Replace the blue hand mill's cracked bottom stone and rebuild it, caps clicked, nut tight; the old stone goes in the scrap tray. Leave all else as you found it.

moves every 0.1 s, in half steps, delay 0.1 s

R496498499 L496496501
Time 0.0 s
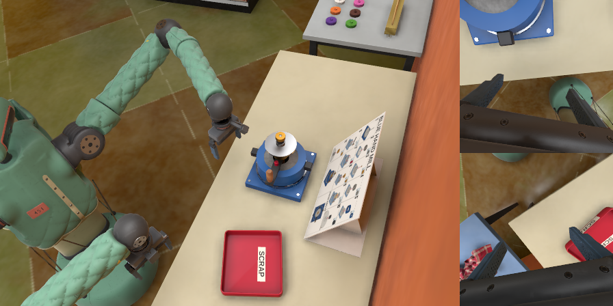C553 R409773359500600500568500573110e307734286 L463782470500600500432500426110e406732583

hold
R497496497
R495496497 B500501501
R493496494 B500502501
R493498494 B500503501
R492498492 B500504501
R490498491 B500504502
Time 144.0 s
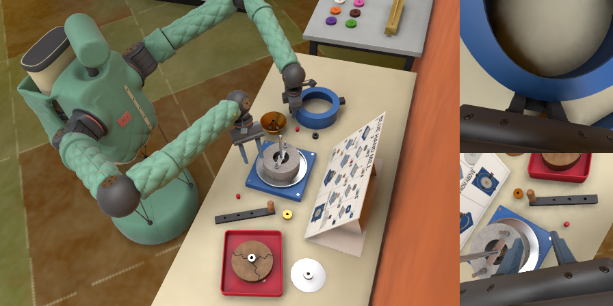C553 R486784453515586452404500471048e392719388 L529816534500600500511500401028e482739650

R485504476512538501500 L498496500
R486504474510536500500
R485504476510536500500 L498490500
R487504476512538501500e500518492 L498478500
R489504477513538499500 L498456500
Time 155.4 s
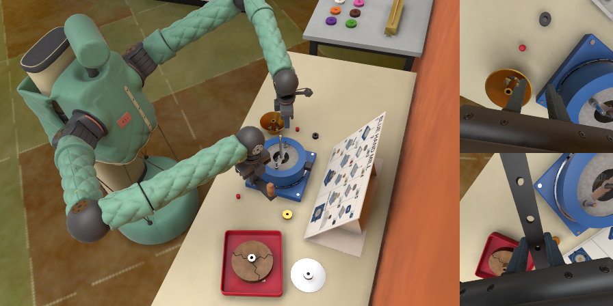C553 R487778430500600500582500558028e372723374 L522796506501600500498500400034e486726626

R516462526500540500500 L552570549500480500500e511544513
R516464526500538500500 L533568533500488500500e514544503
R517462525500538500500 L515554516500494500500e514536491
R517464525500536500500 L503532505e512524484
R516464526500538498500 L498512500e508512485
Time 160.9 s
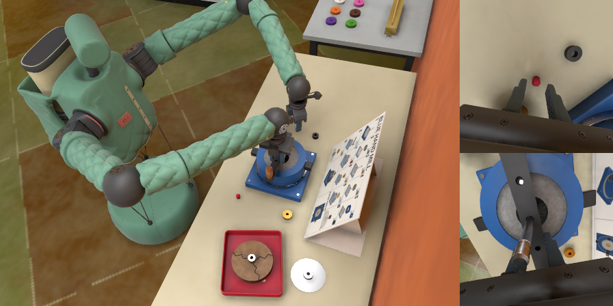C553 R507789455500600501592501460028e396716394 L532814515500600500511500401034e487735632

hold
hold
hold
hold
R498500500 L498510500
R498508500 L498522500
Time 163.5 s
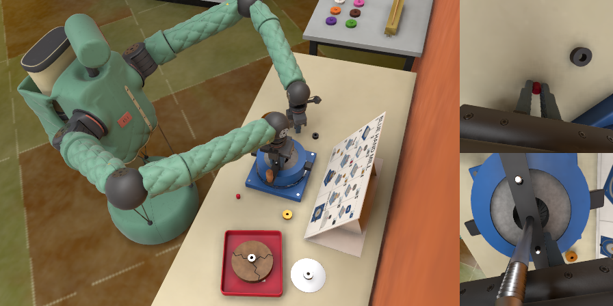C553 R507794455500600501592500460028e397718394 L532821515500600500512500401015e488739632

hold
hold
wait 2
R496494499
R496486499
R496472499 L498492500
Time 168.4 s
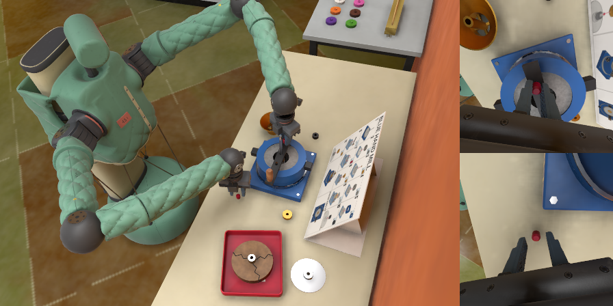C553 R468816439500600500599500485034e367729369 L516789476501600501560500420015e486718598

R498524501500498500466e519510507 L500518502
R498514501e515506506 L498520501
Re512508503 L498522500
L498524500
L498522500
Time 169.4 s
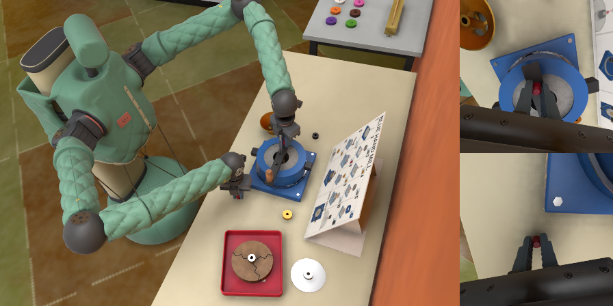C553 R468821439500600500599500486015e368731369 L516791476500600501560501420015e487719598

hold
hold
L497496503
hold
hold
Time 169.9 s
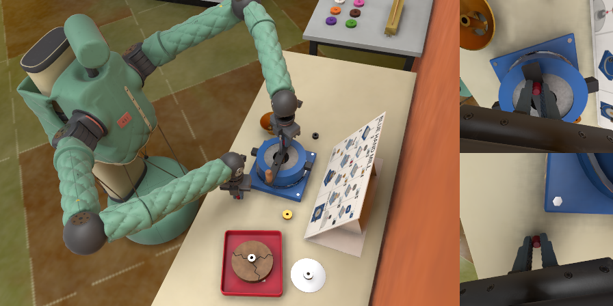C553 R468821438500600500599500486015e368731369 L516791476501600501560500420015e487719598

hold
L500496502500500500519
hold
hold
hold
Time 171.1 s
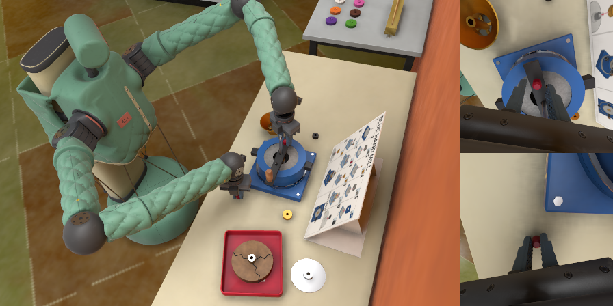C553 R468821438500600500599500486015e368731369 L516786476500600501560500420034e486718598

R500482502 L492464535e497496522
R501460504 L488486559e497500547
R505430505498498500500 L483506582e498510569
R512408509498494500500 L479522598498500501507e499520584
R527398515500490502500 L478534602e496526587
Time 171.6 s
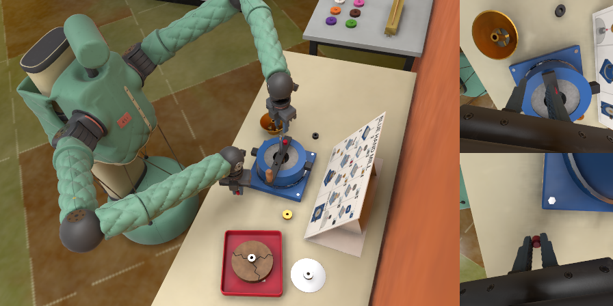C553 R469811439501600500599499487015e367727369 L513782489501600500560500420034e484715610

R546398521500486502500 L480542600
R563406527500484500500 L481552598
R573416532500482500500e565476548 L481556588
R582422534500482500500e571478554 L483560572
R588432535500484498500e580484560 L486556548
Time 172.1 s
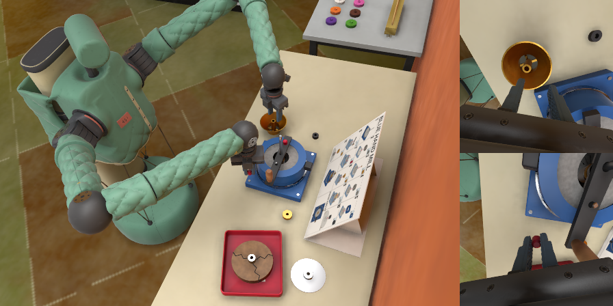C553 R484787445499600500600501501015e375719377 L508795514500600500560500420041e481722635

R588446537500486498500e584494563 L493544523
R581464532500488498500e580502560 L496526507
R562488525500492498500 L498510500
R539508516
R515522506
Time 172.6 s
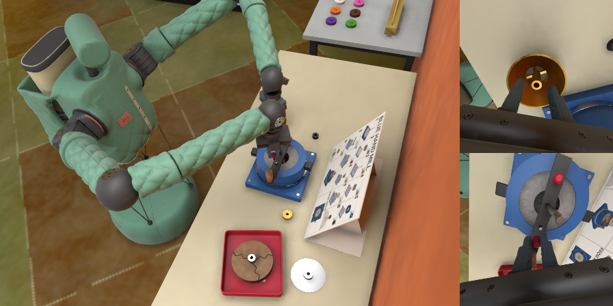C553 R505778453500600501599500511015e392715391 L508804519500600500560500420041e481727641

R502520500
R498512500
hold
hold
hold
hold
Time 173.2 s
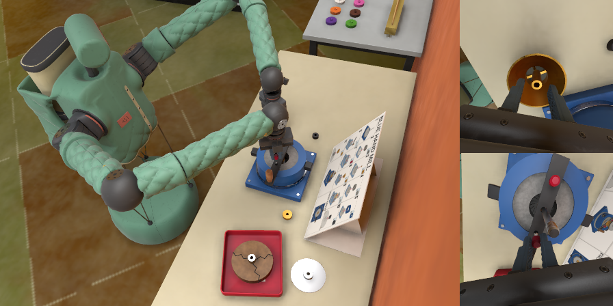C553 R506781454500600500599500511015e395717392 L508804519500600500560500420041e481727641

L496496499
hold
R495496495 L495496497
L495496495
R495498495 L495496495
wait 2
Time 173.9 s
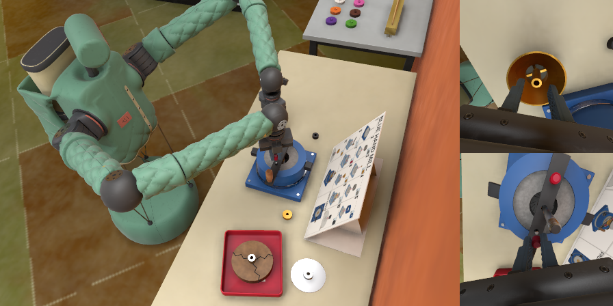C553 R506782453500600500599500511015e394718392 L507803518500600500560500420041e481726641

hold
R498506500
R498518500500498500500
R498526500
R498526500
R496520501e515514506
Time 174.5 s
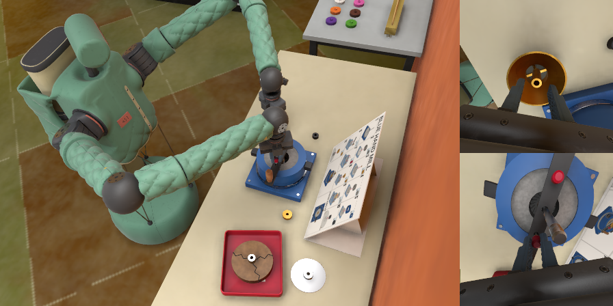C553 R506786453500600500599500512015e395720391 L507803518500600500560500420041e481726641

R496514501
hold
R498502500
R498498500
hold
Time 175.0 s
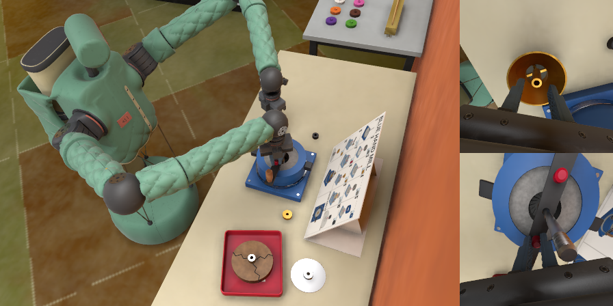C553 R506789453500600500599500512015e395720391 L507803518500600500560500420041e481726641

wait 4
R498496501
hold
hold
R498504501 L498506500
R498512501 L498516500
R498518501 L498528500
R498518501 L498534500e510512482
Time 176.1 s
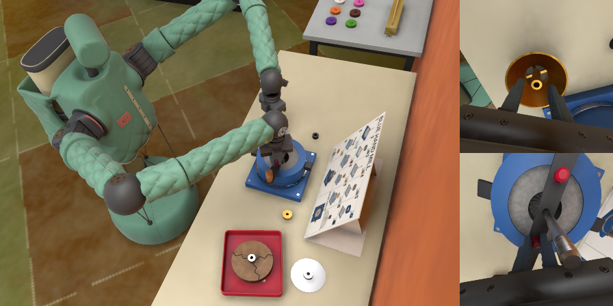C553 R506790453500600500599500512015e396721391 L507806518500600500560500420041e482727640

R498522501 L498530500e510512484
R498526501 L499518498
R500526502 L500510500
L500502500
hold
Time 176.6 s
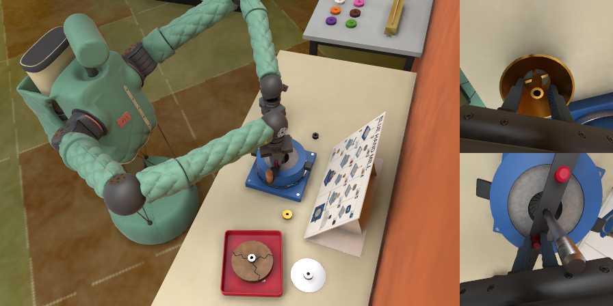C553 R506791453500600500599500512016e396722391 L507812518500600500560500420041e483729639

L498496500500500500460
hold
hold
hold
hold
hold
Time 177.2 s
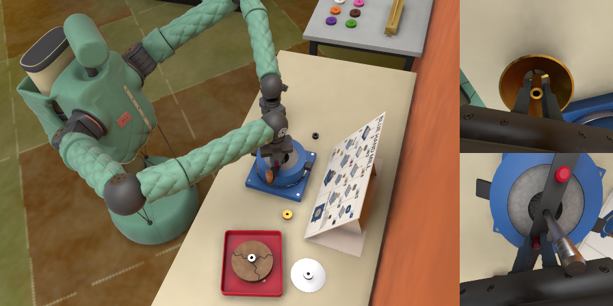C553 R506791453500600500599500512015e396722391 L507812518500600500560500420019e483730639

R498520501
R498514501
R498506501
R498498501 L498498500500500498500
R498492501
R498490501
hold
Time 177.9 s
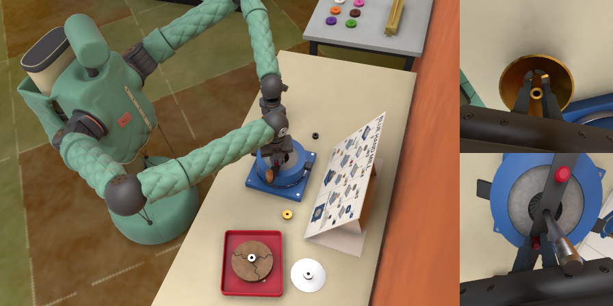C553 R506791453500600500599500512015e396722391 L507812518500600500560500420019e483729640

hold
R496496499
L498498500
R496496499500500500500
hold
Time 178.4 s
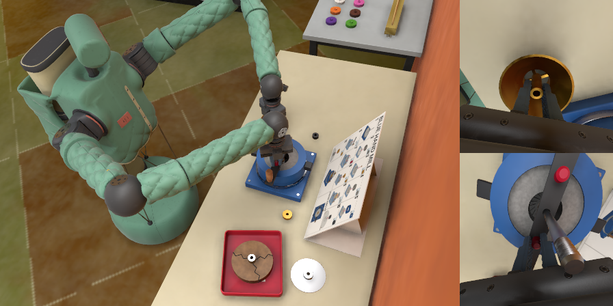C553 R506791453500600500599500512015e396722391 L507812518500600500560500420019e483729640

R496496499500500500519
hold
hold
hold
R498498500
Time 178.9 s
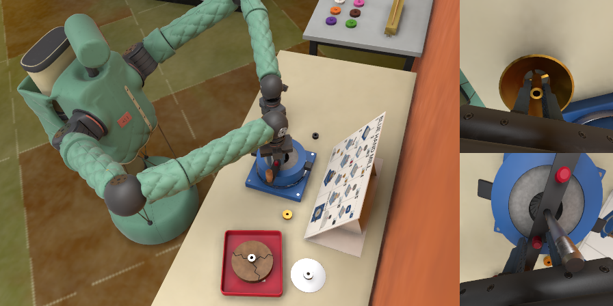C553 R506790453500600500599500512034e396722391 L507812518500600500560500420019e483729640

hold
R498492500 L498492500
R498480500 L499482498
R498460500 L497460497
R499438498 L497430495
R498426489500498500500e501482513 L497404487e494470482
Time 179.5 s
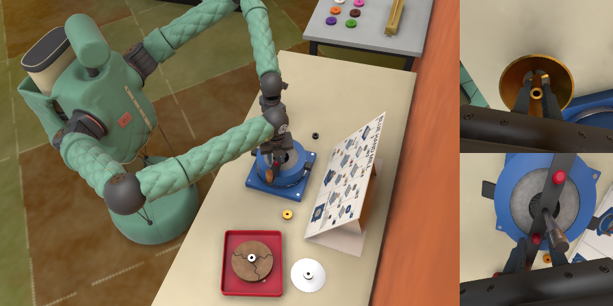C553 R506785453500600500599500512034e395721391 L507807518500600500560500420019e482728640

R503428472500492500500e500486508 L498392473e496460466
R506444450500486500500 L498392456e499458451
R515466421500478500500 L502394441e503460435
R516486405500470500516 L504400431e505462425
R517500403500464500500 L503410425e507466417
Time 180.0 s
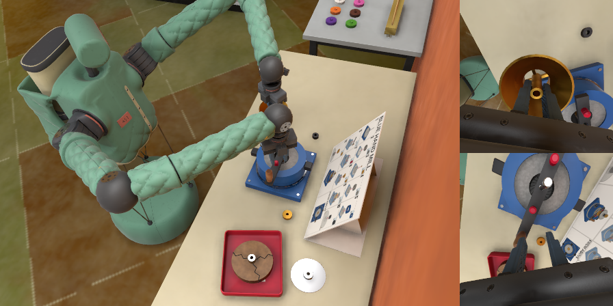C553 R508772441500600500597500525034e392717390 L508781508500600500560500420019e480717633

R517506403500462500500 L503410418e505466409
R515514409500462500500 L503416418e504472406
R516518407499462498500 L504416413e504474398
R515522409499462498500 L503424410500500500500e503478394
R517526412498462500500 L503432408e499482391
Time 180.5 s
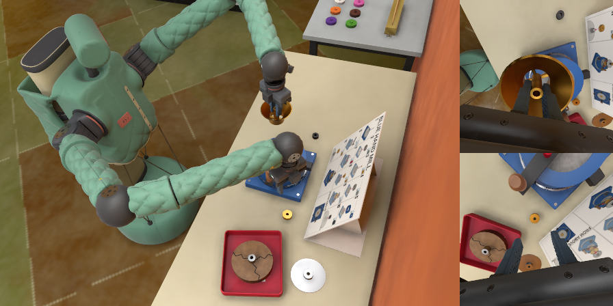C553 R513776416500600500583500556050e390724385 L509759486500600500560500420019e479706612

R517530412500462500500 L505440409e498488388
R516532415500462500500 L504456421e499498401
R516532415498462500500 L502476439e501506420
R516534417498462500500 L501498461
R517536420498462500500 L500514484
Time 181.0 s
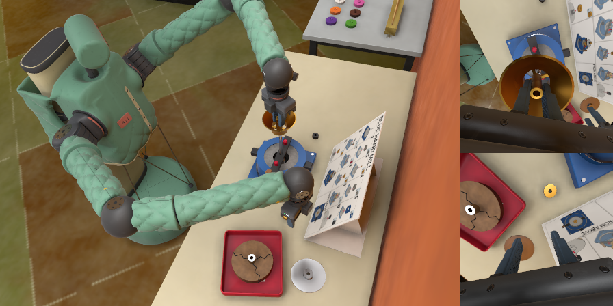C553 R518785392499600500558500581050e391733381 L510748465500600501560501420019e477701589

R517540420499462498500e531548507 L500518498
R516544424499462498500e532542512 L500510502
R513550421498464500500
R514558423498466500500
R512568433500472500500
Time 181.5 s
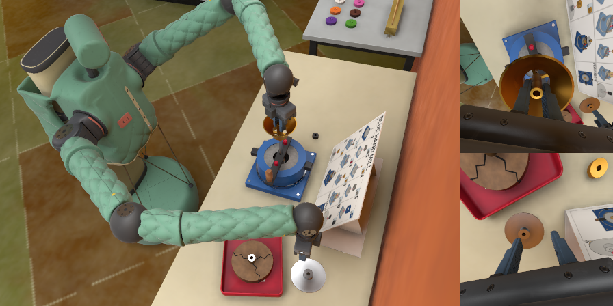C553 R522797370500600500528500596050e394742381 L510752463500600500560500420019e478703586

R510574451500480500500
R507566471498488500500e534548520
R502546490
R498524500
hold
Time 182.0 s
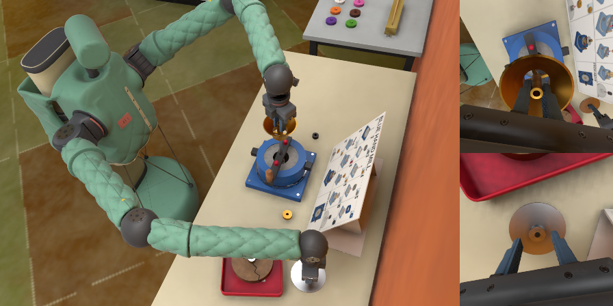C553 R524814360500600500515500599050e398752382 L510752463500600500560500420019e478703587

hold
hold
R499498504
hold
hold
hold
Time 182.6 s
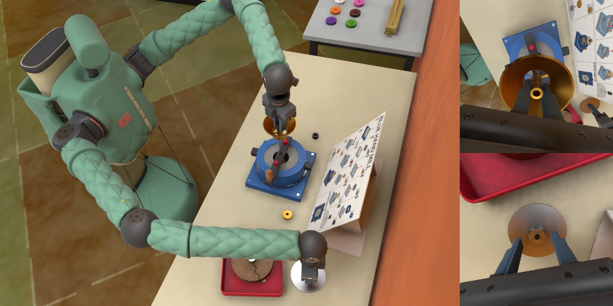C553 R524815360500600500515500599050e398753381 L510752463500600500560500420019e478703586

hold
R499494504 L501496506
R501494506 L502496509
L500496508
R499496504500498500500
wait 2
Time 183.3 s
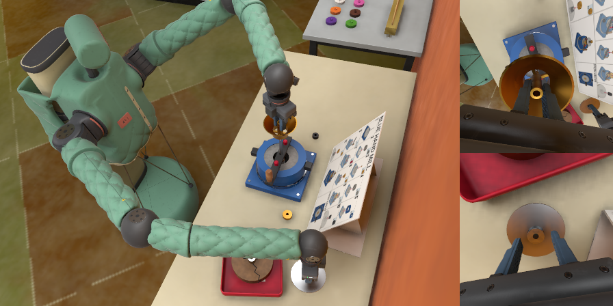C553 R524815361500600500514500599050e398753381 L511752464500600500560500420019e478703587

L500506502
L500516502
L499522504
L499516504
L499508504
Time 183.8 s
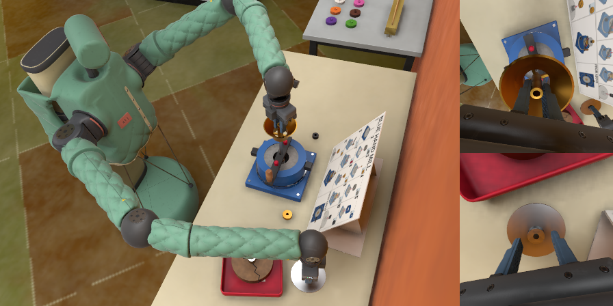C553 R524815361500600500514500599050e398753381 L511755464500600500560500420019e479704587

hold
hold
R498506501 L497506503
R498516501 L499522504e510518486
R497522503 L501546502e513528487
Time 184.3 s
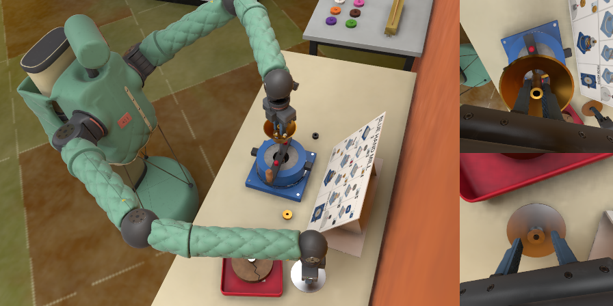C553 R524816360500600500514500599050e398753381 L510758464500600500560500420019e479705588

R497518503500502500460 L500564502e520538486
R497510503500502500460 L499578504e524544487
R500500502500500500460 L499576504e522542487
R498496501500498500460 L500562502e518538486
R497496503500500500469 L500542502e514532485
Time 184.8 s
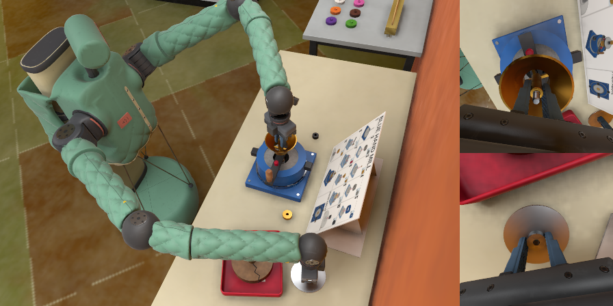C553 R524820360500600500515500599031e398755381 L511777464500600500560500420019e483711588

L500524502e511526486
L499516504e510522486
L499506504
hold
hold
L499496504
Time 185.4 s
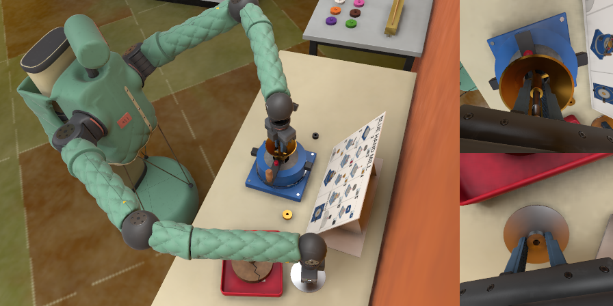C553 R524820361500600500515500599031e398756381 L511782464500600500560500420019e484714588

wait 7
R500484502 L499498504500500500522
R499468504
R499442506500498500500
R497420512498496500500 L498494501
R494404525498490500500e518470521 L498484501
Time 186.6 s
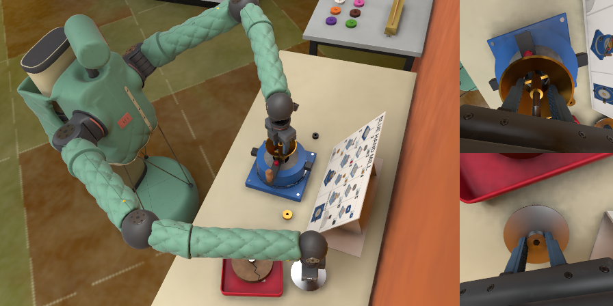C553 R524815361500600500514500599031e398754381 L511782464500600500560500420041e484714589

R492402541500484500500e513464522 L498472501
R490404559500478500500e512464519 L499454504
R489414573500474500500e510470517 L503444507
R488424586500470500500e510474517 L516452520
R487430589502468500500e512478517 L530474536
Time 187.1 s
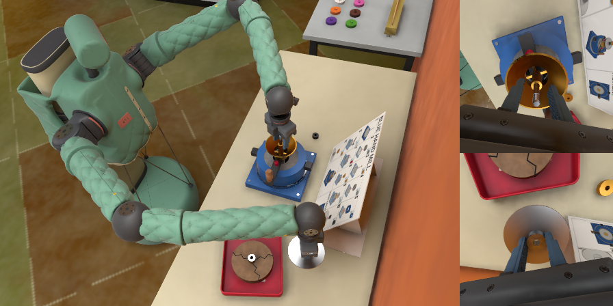C553 R522791373500600499498501600031e395741382 L511774465500600500560500420041e483711589

R488438596502468500500e514482518 L552498560
R487440600500468500500e516482518 L566514575500500500503
R487446600500470502500e517484523 L571528581
R485446599500470500500e519482523 L571536581
R484450603500468500500e521486524 L573546581
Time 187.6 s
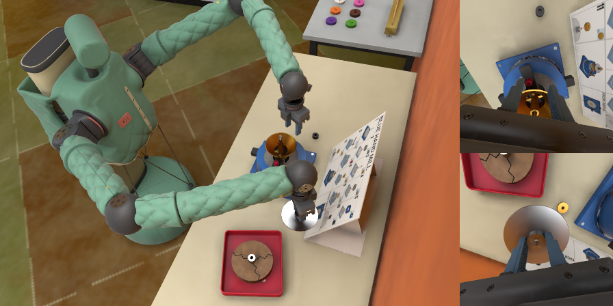C553 R520776397500600500470500595031e393733384 L525774479500600500560500420044e484714600

R484454601502468500500e525486526 L568550578
R484458603502468500500 L567560573
R484460603500470500500 L560570568
R483462605500470502500 L549584555e517552516
R483464605500468502500 L535592541
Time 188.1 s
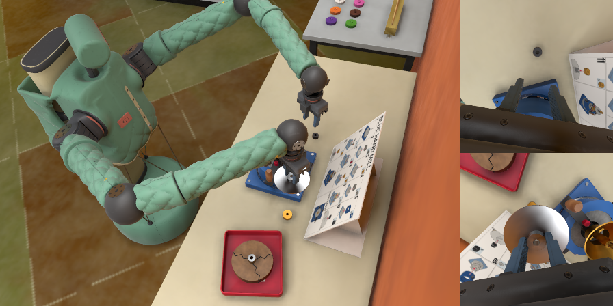C553 R516765424500600500444500583031e395726388 L544790499500600500560500420044e488725613

R481466605500470500500e532488536 L521594525
R481470605502472500500e532488538 L507588512
R482474601502478500500e534492539 L500562502
R483482597500484500500e536498537 L498538500
R486496577500490500500e532504530 L498514500
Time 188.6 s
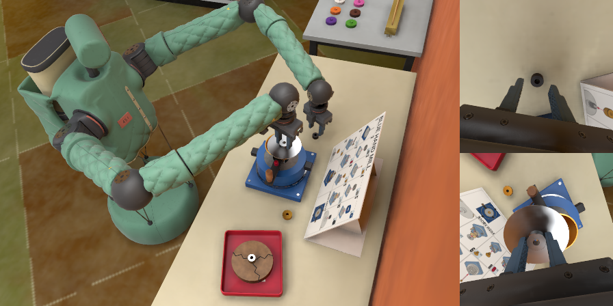C553 R513757452500600500425500566031e400721396 L549813505500600500560501420044e491735616

R489508555e527510523
R494516527
R496518509
R498512500
hold
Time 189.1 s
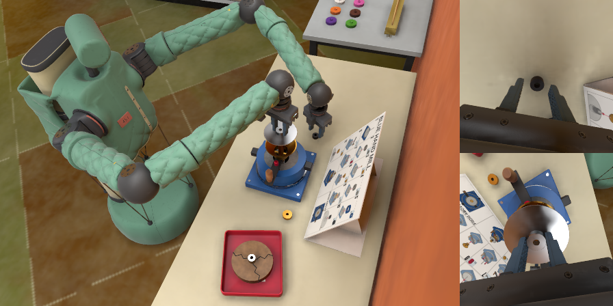C553 R511760465499600500422500562031e404721399 L550815505500600500560500420044e491736616

hold
R496496501
hold
hold
hold
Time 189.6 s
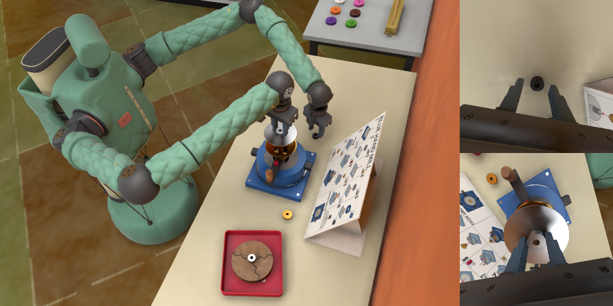C553 R511761465499600500422500562031e404721399 L550815505500600500560500420044e491736616

hold
R497496497 L497496497
R495498495 L497496495
L497496495
hold
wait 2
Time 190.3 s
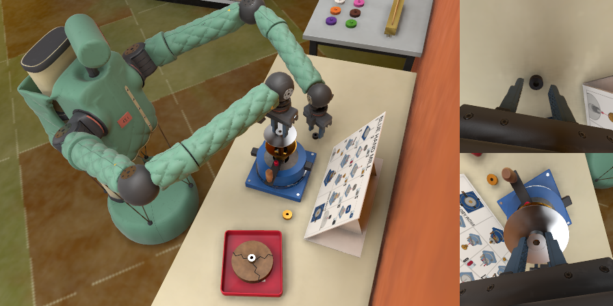C553 R511761464499600500422500562031e404722398 L549815504500600500560500420044e491736615

R499504498
R499510498500498498500
R497514497
R496510499
R496504499
hold
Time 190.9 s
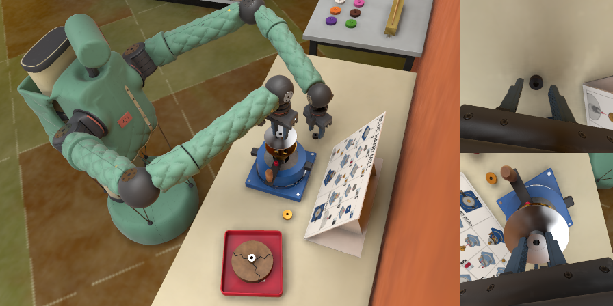C553 R511764464500600500421500562031e404723397 L549815504500600500560500420044e491736615

hold
R498510500 L496508499
R498526500e512520503 L496518499
R498540500e514526501 L498524500
R496542499e513528499 L499520498500500500460
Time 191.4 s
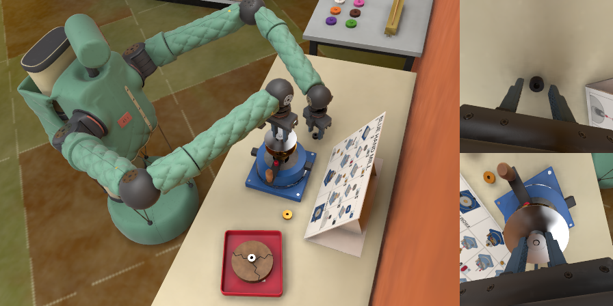C553 R511768464500600500421500562031e404725397 L549818504500600500560500420044e491737615

R496534499 L499510498498500500460
R496522499 L496500499499500498460
R496508499 L498494501500500498468
hold
L498498500
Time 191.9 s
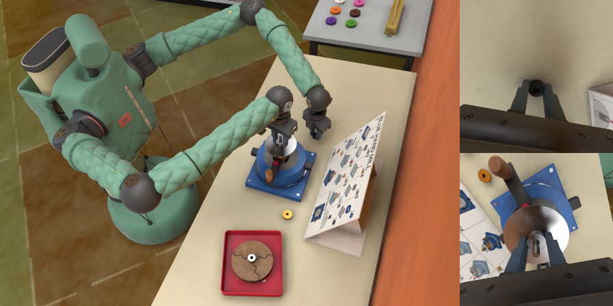C553 R511775464501600500421501562031e404728396 L549820504501600500560500420024e492738615

hold
hold
hold
R496496499
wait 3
R498498500500500498519
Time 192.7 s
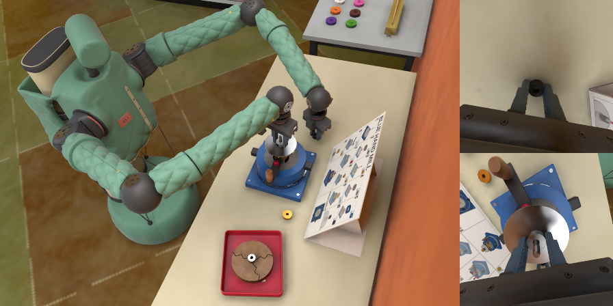C553 R511775464500600500421500562031e404728396 L549821504500600500560500420024e492738615

hold
R496498499500500500500
hold
hold
hold
hold
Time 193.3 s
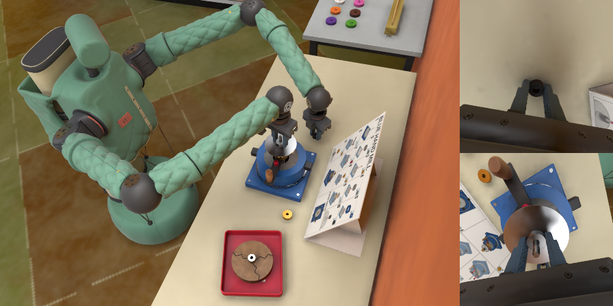C553 R511775464500600500421500562039e404728395 L549821504500600500560500420024e492738615

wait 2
R498496500
hold
R498488500
R496478499
R497458495 L498486500
R498440491500496500500 L496472499
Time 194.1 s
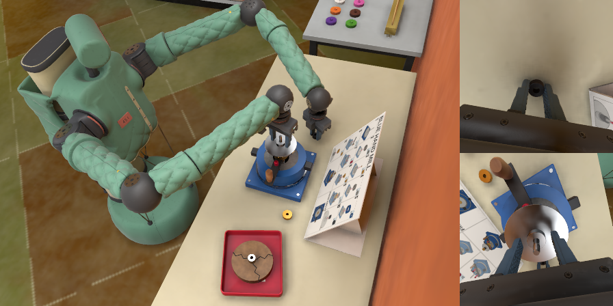C553 R511773464500600500421500562050e404727396 L549821504500600500560500420024e492738615

R498440473500490500500e502488509 L495444497
R497450452500482500500e494492499 L493420494
R498470432500474500500 L483400484
R499492426500468500503 L472396471e493464470
R500508422500462500500 L462396460e493460461
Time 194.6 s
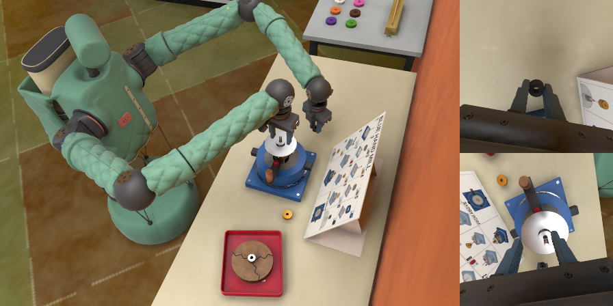C553 R511761455500600500414500551050e400723394 L548805503501600500560500420024e490732615

R500516424500460500500 L454400452e492460455
R501524428500460500500 L447406446e491462451
R500530432500462500500 L442410441
R499538436498462500500 L441414439
R500542440498462500500 L439422438
